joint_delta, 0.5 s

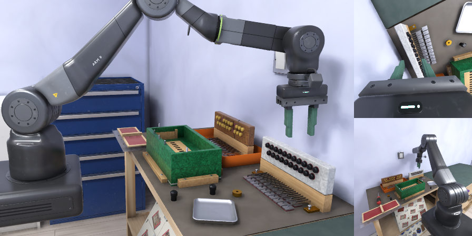R joints 18 56 42 2 78 88, 709 -267 175, 9 0 -100, -96 28 -8, 46. Torso joints 487. Base. Camera 161 -893 387, 32 92 -23, 95 -32 1

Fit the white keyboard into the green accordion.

R471532459483554369500 B500500500
